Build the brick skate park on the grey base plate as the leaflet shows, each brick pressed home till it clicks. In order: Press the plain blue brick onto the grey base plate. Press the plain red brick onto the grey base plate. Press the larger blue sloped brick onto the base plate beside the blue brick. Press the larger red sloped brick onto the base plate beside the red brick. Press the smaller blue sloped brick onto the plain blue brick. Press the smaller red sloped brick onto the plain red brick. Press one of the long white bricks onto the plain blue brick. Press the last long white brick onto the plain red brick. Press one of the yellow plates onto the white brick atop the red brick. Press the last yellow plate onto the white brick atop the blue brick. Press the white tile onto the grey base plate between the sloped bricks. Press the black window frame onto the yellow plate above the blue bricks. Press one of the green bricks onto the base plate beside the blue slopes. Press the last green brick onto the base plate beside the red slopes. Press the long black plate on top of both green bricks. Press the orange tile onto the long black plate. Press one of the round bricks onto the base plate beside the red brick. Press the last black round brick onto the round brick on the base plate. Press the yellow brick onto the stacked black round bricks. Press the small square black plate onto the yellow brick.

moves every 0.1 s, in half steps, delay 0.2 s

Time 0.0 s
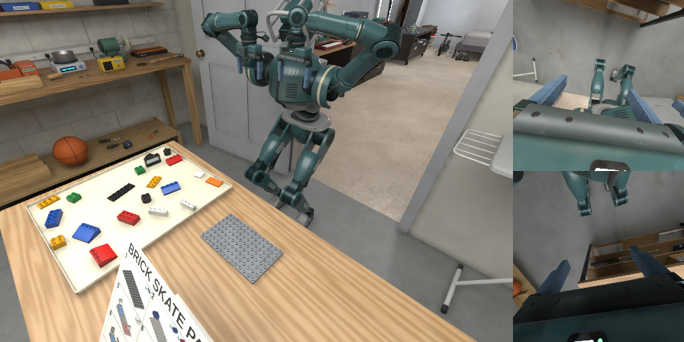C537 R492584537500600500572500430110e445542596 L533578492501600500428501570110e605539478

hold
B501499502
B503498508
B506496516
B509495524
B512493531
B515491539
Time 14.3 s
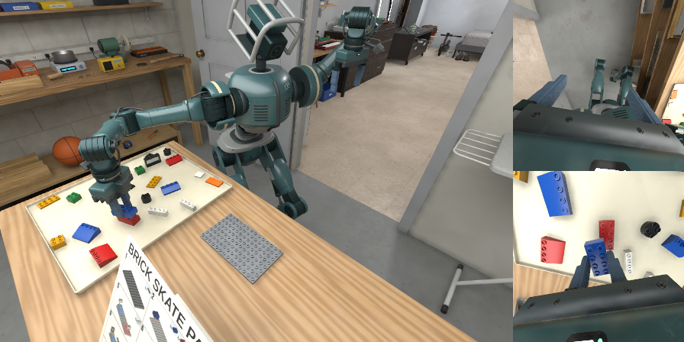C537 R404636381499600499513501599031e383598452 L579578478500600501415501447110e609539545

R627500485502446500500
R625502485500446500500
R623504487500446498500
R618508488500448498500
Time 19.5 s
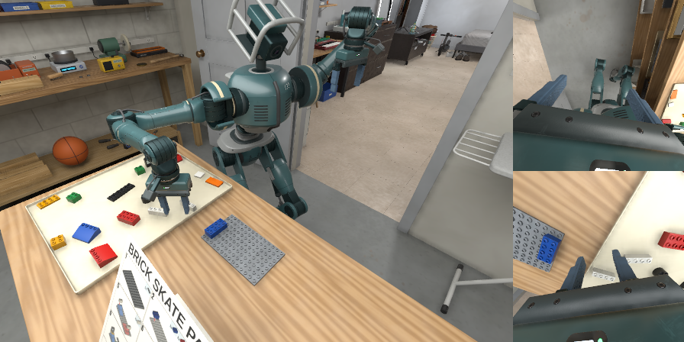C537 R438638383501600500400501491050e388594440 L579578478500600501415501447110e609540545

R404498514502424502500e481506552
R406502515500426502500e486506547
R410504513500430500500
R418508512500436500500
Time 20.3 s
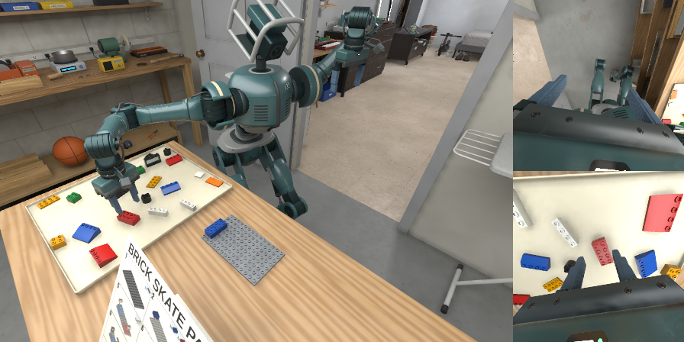C537 R399638388500600500455500411050e381597460 L579578478500600501415501447110e609539545

R498514500
R500504500
hold
hold
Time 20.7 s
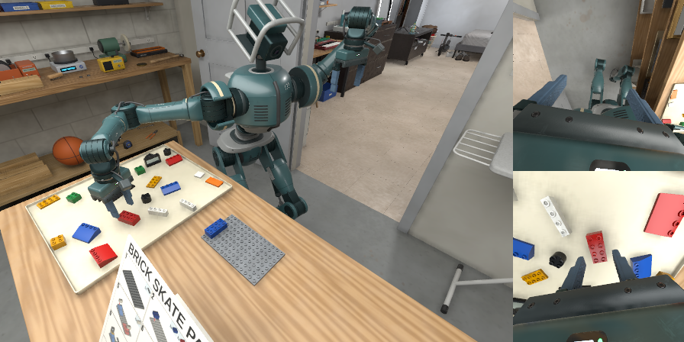C537 R395642388499600500467500406050e381596462 L579578478500600501415501447110e609539545

R506516501498502500500e500506504
R508534499498504500500e499508506
R506540501e499506506
R502536500e500502502
R500526500
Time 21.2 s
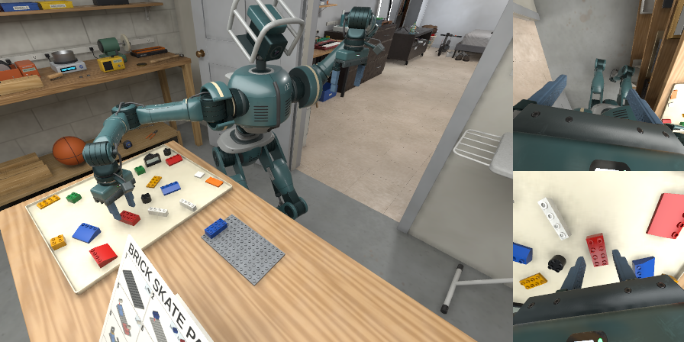C537 R396646388500600499465499406050e381597462 L579578478500600501415501447110e609540545

R500514500
R500506500
hold
hold
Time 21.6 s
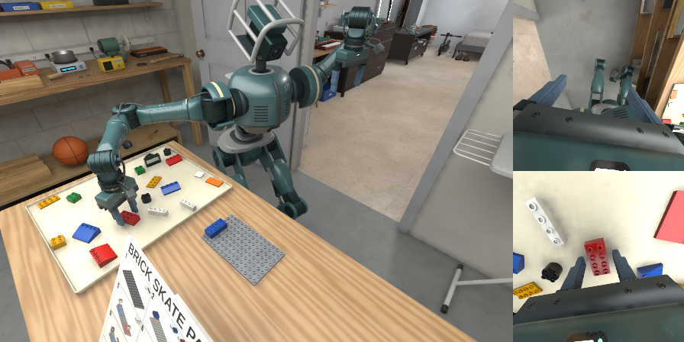C537 R397651388500600499465499406050e381598463 L579578478500600501415501447110e609540545

hold
R500500500500502500460
R500500500500502500460
R500500500500500500460
R500500500500500500462
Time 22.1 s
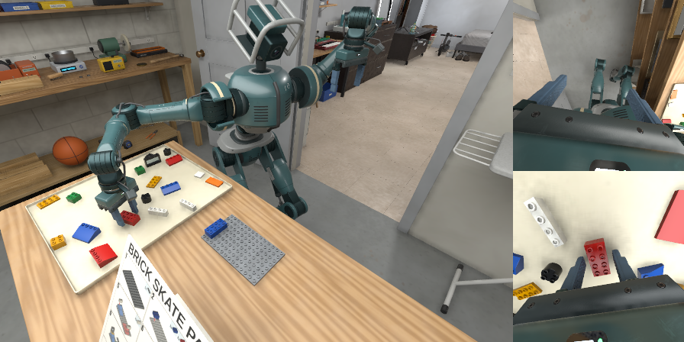C537 R397652388500600499464499407047e381598463 L579578478500600501415501447110e609540545

hold
hold
R500492500
R502480498500502500500
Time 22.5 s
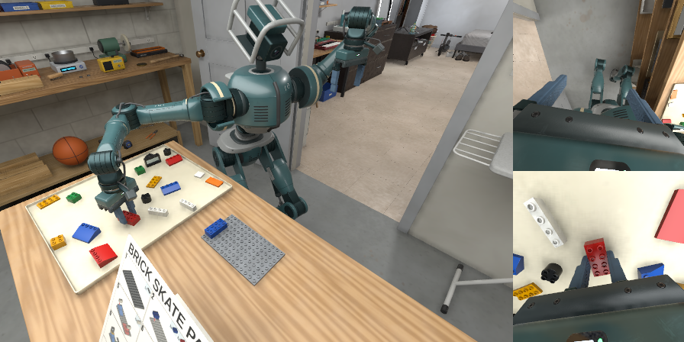C537 R397652388500600499464499407031e381598463 L579578478500600501415501447110e609540545

R519474492500510500500
R547474482500524500500
R574478471500540500500
R598480460500552500500
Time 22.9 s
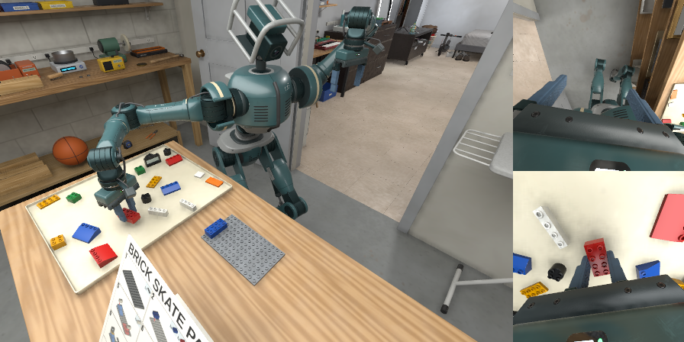C537 R399647387500600499459499409031e381597462 L579578478500600501415501447110e609540545

R613484453500558500500
R619488450500562500500
R623490451500566500500
R623492451500566500500
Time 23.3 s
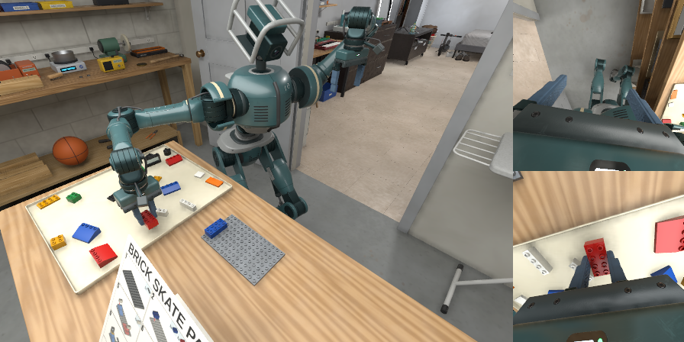C537 R421644379499600500428499431031e385595448 L579578478500600501415501447110e609540545

R625494449498566500500
R623496449498566500500e572486410 Le502500500
R623496449498566500500
R625494447498566500500
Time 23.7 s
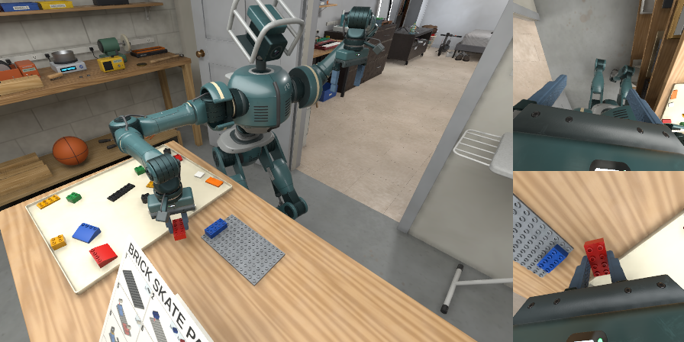C537 R448642368499600500404500472031e396594427 L579578478500600501415501447110e609540545

R625502451500566500500
R623502451498566500500
R621504450498564500500
R617508452498560500500
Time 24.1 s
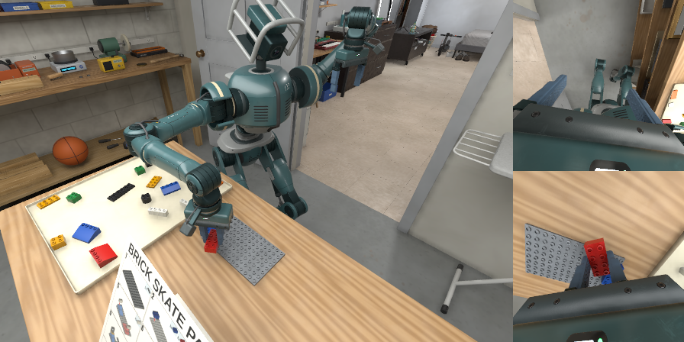C537 R474642358500600501402499520031e415591410 L579578478501600501415501447110e609540545

R602512458498554500500
R583514466498546500500
R557518477498532500500
R528524489498516500500
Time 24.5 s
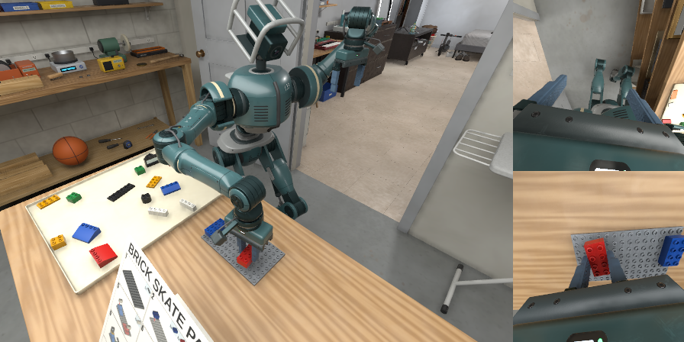C537 R498644349500600500419499558031e439591400 L579578478500600501415501447110e609540545

R506522497498506500500
R498510498500502500500
hold
hold
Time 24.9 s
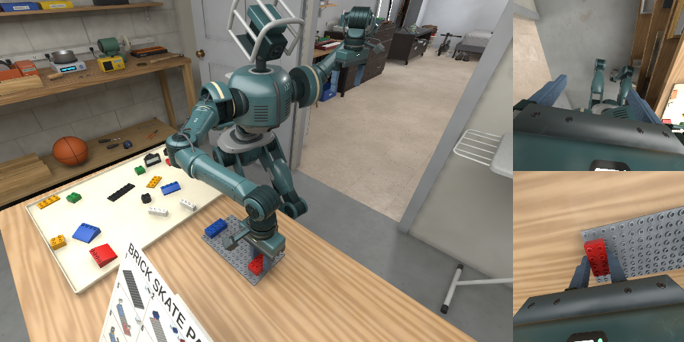C537 R503648346500600500426500567031e448593398 L579578478500600501415501447110e609540545

hold
R504504497498500498500
R509508495
R508510497
R504508499
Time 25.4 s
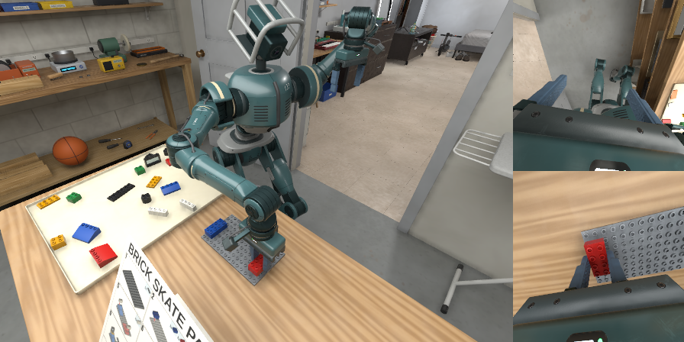C537 R504648346500600499426501568031e448593398 L579578478500600501415501447110e609540545

R500508498
R498506500
R500504500
hold
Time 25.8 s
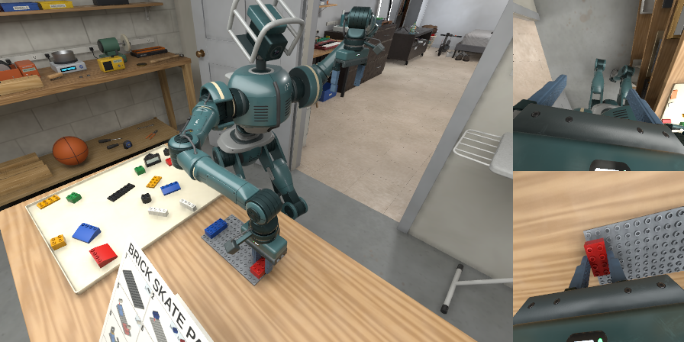C537 R505650345501600499426501568031e450594398 L579578478500600501415501447110e609540545

hold
R500504500
R500508500
R500514500
R500520500
R500526500
R500530500
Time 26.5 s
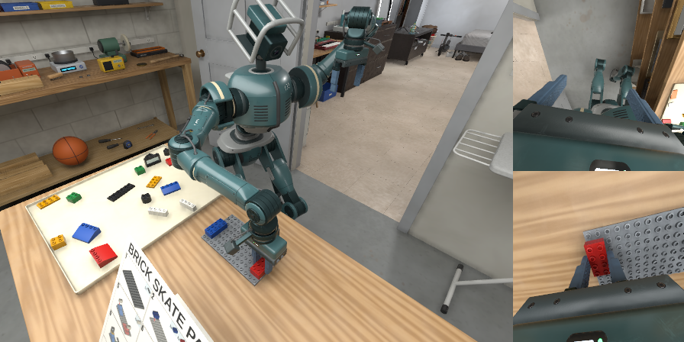C537 R505650345501600499426501568031e450594398 L579578478500600500415501447110e609540545

R500532500
R500532500
R500534500
hold
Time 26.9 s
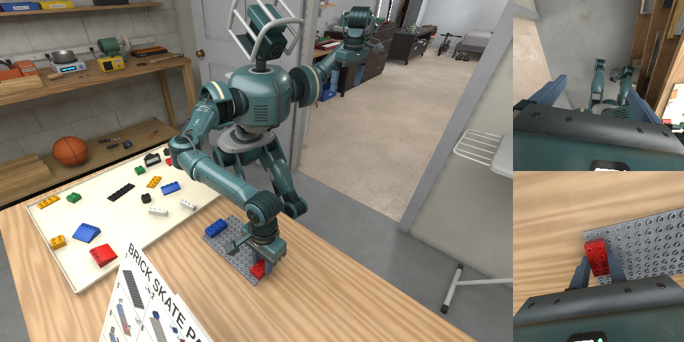C537 R505651345501600499426502568031e450595398 L579578478500600500415501447110e609540545

hold
R500520500502500500510
R500510500
R498506502
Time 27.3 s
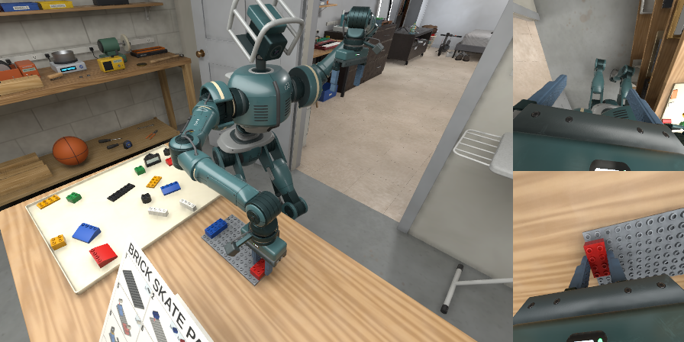C537 R505652345501600499426502568031e450595398 L579578479500600500415501447110e609540545

R498498502500500500513
R500478500
R496456501498500498533
R465454508498496498500
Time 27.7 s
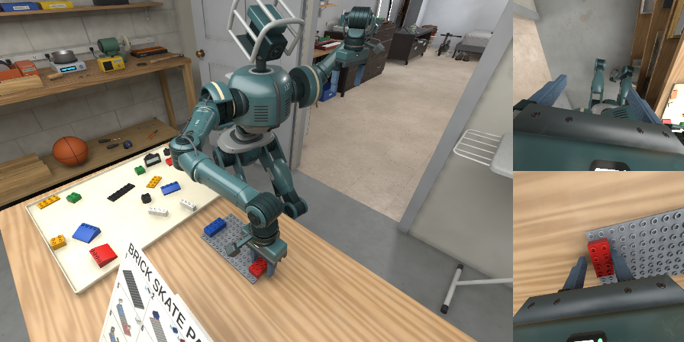C537 R505652346500600500426500567049e450595398 L579578478500600501415501447110e609540545

R426462515498494500500
R403476520500492500500
R396484524502490500500
R392488523502490500500
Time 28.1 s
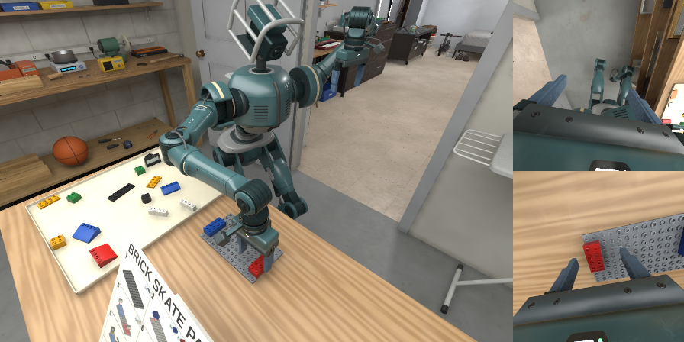C537 R497643347501600498425502566080e441591399 L579578478500600501415501447110e609540545

R390492523502490500500
R392494523500490500500
R392494523500490500500
R392492523502490500500
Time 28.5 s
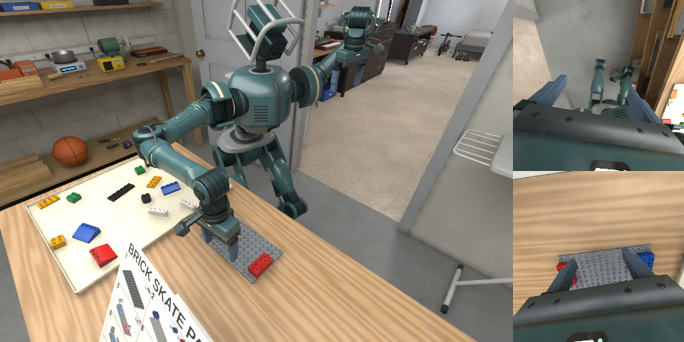C537 R474640352501600499420501560082e421591407 L579578478500600501415501447110e609540545

R390494523502490500500
R392496523502490500500
R392498523500492502500
R392498523500492502500
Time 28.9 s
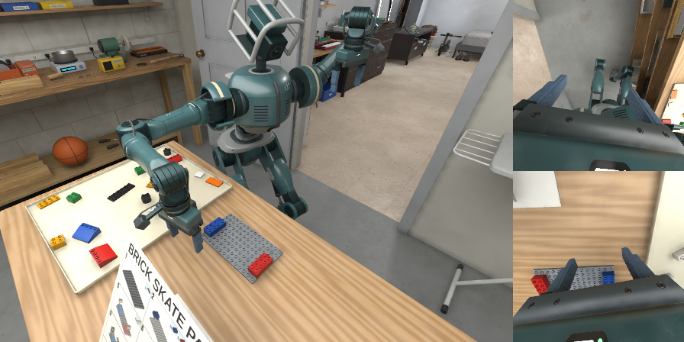C537 R451639356501600499416502554082e405592418 L579578478500600501415501447110e609540545

R392498523502490500500
R392498525502490500500
R392500525500490500500
R392500523500490500500
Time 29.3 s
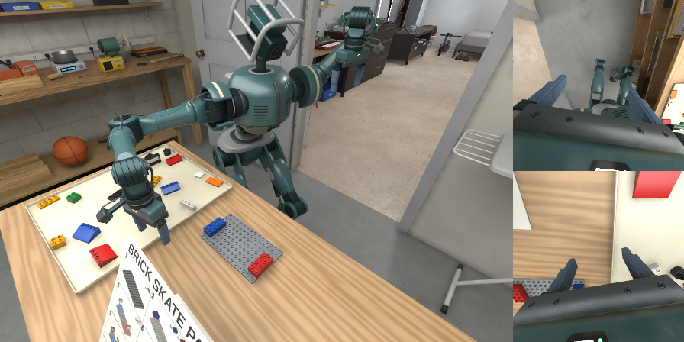C537 R427638361501600499412501548082e395593429 L579578478500600501415501447110e609540545

R390502523500490500500
R392504523500490502500e481510536 Le500500498
R392504523500492502500
R394506523502492500500
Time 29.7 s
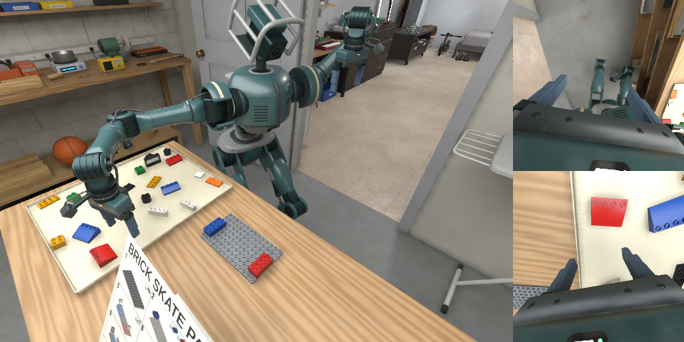C537 R404638366501600500409501541082e388594440 L579578478500600501415501447110e609540545

R396508524502490500500
R411512519500490500500
R430516514
R457520509500496502500
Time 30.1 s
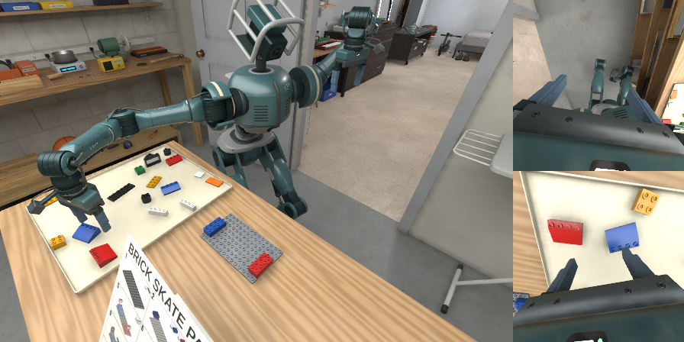C537 R381639371501600500406501535082e386595445 L579578478500600501415501447110e609540545

R481522504
R496516501
hold
hold
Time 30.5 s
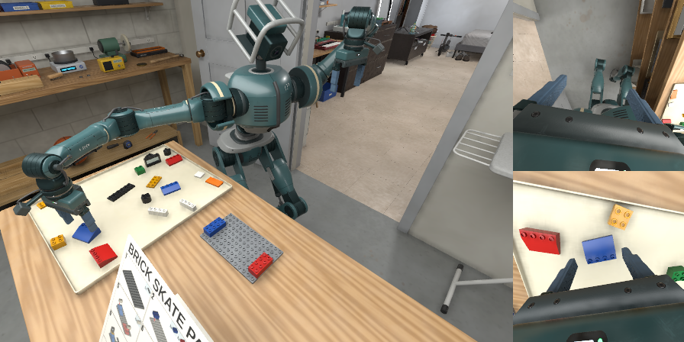C537 R371643373500600500405500531082e385595446 L579578478500600501415501447110e609540545

hold
R500506500
R498514498498500500500
R498528498
R500534500
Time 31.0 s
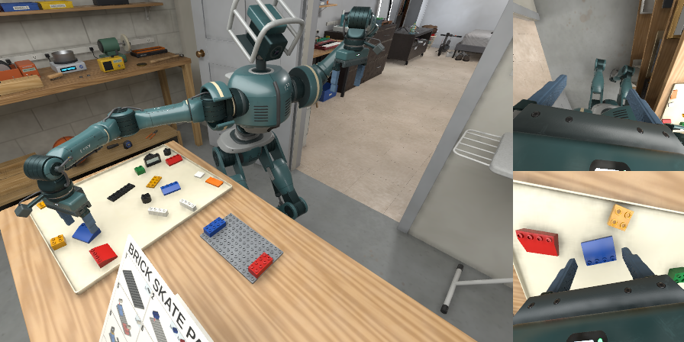C537 R371645373500600500405500531082e385595447 L579578478500600501415501447110e609540545

R500528500
R500516500
hold
hold
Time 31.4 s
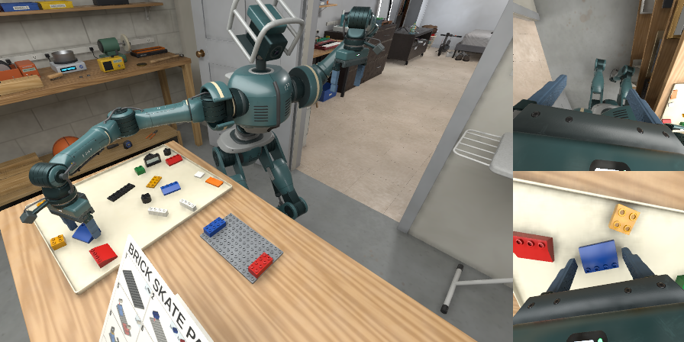C537 R370651372500600499405500531082e385595447 L579578478500600501415501447110e609540545

hold
R500500500500500500460
R500500500500500500460
R500500500500500500460
R500500500500500500460
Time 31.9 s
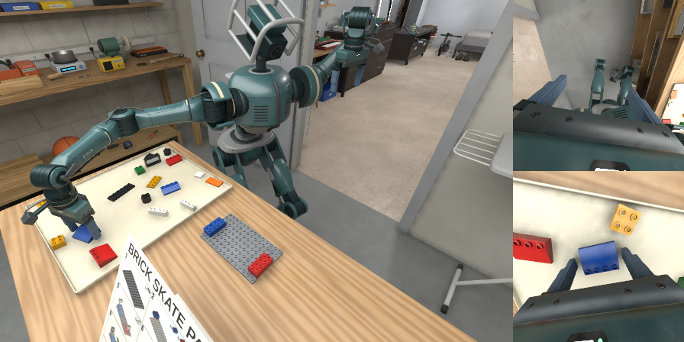C537 R370652372500600499405500531077e385595447 L579578478500600501415501447110e609540545

R500500500500500500460
R500500500500500500490
R500494500500500500490
R502482500500498500490e500504498
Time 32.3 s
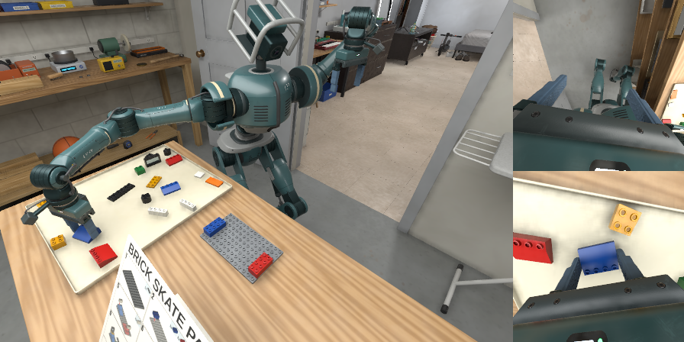C537 R370652372500600499405500531063e385595447 L579578478500600501415501447110e609540545

R518472500500494500500e500508504
R545470497500486500500
R571472497500478500500
R591478497502470500500
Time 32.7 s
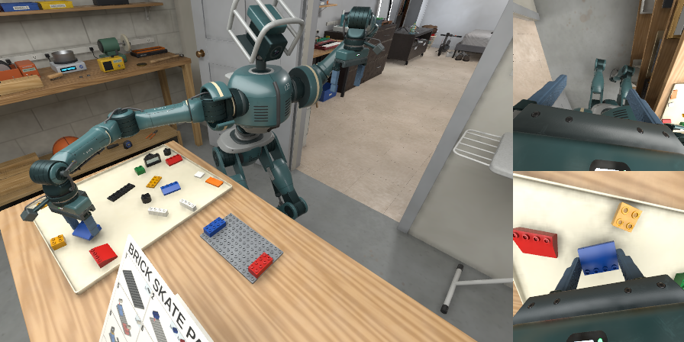C537 R373647372500600499404500528063e385596447 L579578478500600501415501447110e609540545

R603480497500468500500
R607484495500468498500
R609486495500468498500
R609488495502468498500
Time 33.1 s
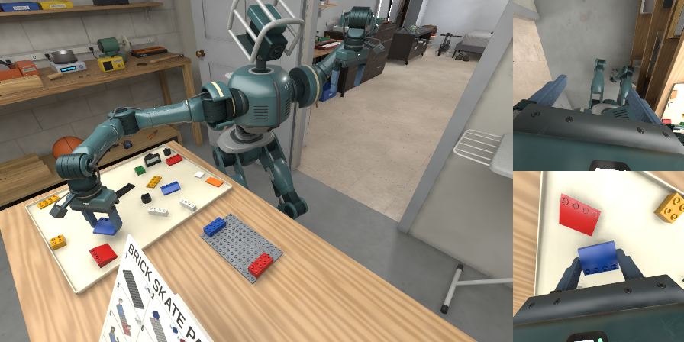C537 R393643372500600499400500507063e385596448 L579578478500600501415501447110e609540545

R607490495502468500500
R609492495500466500500
R609492495500466498500
R609494495500468498500
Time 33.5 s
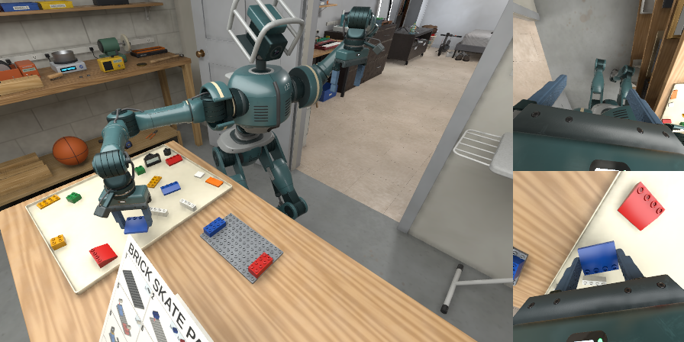C537 R416640371500600500401500483063e387595442 L579578478500600501415501447110e609540545

R609496495500468500500
R609498495500468500500
R609500495500468500500
R609502495500466500500e549490444 Le500500498
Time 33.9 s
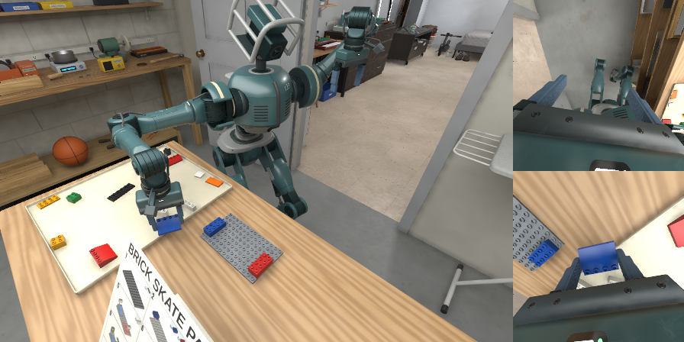C537 R440639371500600500409500459063e393594432 L579578478500600501415501447110e609540545

R607506495500466498500e553488444
R605510495500468498500e557490447
R595520496500472500500
R575526495500476500500
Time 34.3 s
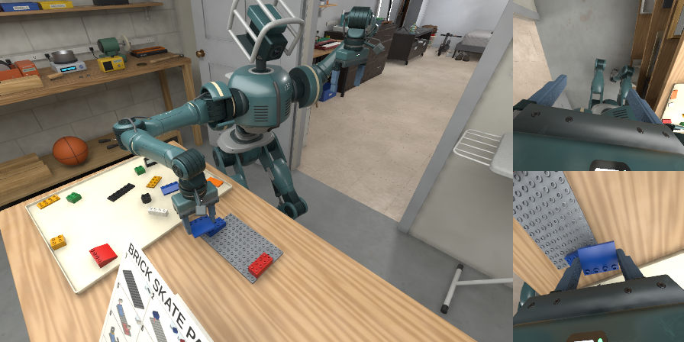C537 R463640370500600500421500438063e403592419 L579578478500600501415501447110e609540545

R551530498500482498500
R522530499500490500500
R506522501498496500500
hold
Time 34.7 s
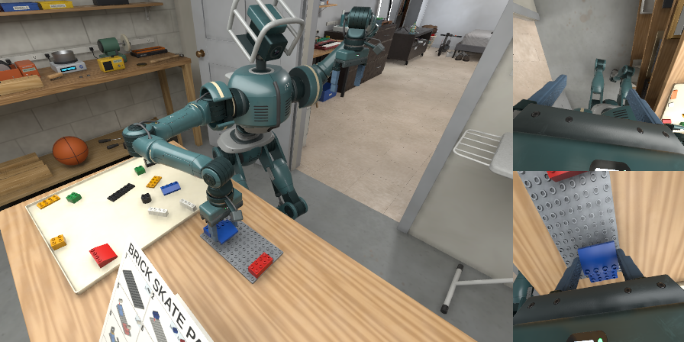C537 R478645370500600500432500426063e414592411 L579578478500600501415501447110e609540545

hold
hold
R491504507
R484508514500502498500
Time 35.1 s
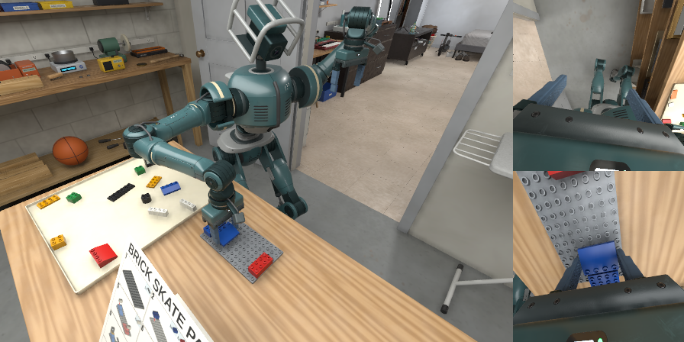C537 R478648370500600500433500426063e414593411 L579578478500600501415501447110e609540545

R486510512
R493508507
R498508502
R500506500
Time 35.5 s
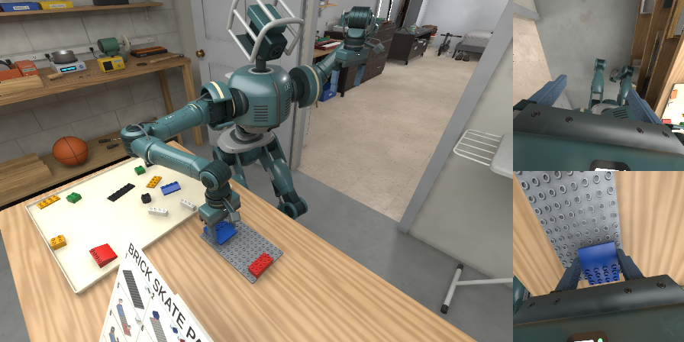C537 R475649372501600500432500426063e411593413 L579578478500600501415501447110e609540545

R500504500
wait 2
R500500500
R500498502
hold
R500498500
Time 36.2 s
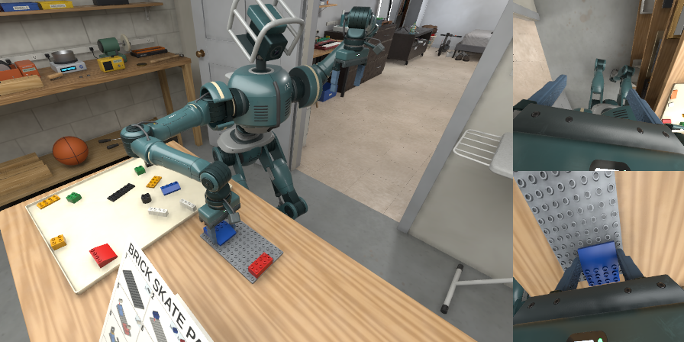C537 R475650372501600500432500426063e411594413 L579578478500600501415501447110e609540545

R500500498
R500502498
hold
hold
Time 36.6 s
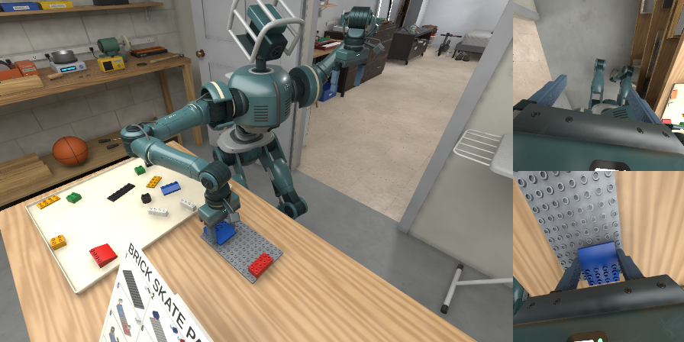C537 R475650372501600500432501426063e411594413 L579578478500600501415501447110e609540545

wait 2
R500498502
hold
R500498500
R500502498
R500504498
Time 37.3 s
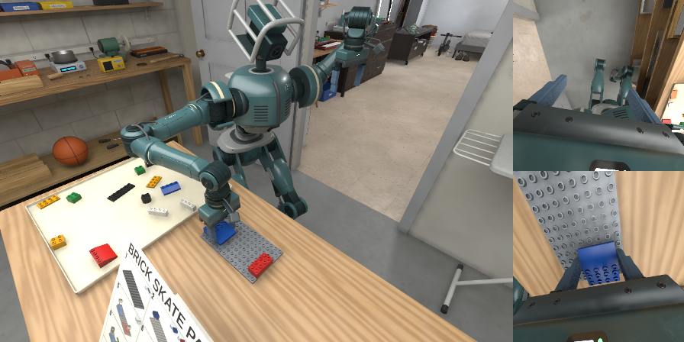C537 R475650372501600500432500426063e411594413 L579578478500600501415501447110e609540545

R500504500
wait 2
R500506500
R500512500
R500518500
R500522500
